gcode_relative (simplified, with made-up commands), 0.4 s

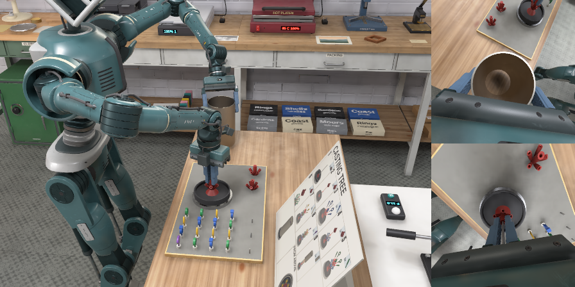R 461 -186 82, 1 1 -100, 92 -39 1, 10. L 455 147 147, 14 -54 -83, -96 -26 1, 99. Base. Camera 631 -1253 866, -12 85 -52, 99 13 -2

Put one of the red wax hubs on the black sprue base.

T1 G91 G1 X0.1 Y-0.1 Z0.4 A0.0 B0.0 C0.0 S21.4
T2 G91 G1 X0.0 Y0.0 Z0.0 A0.0 B0.0 C0.0 S86.0
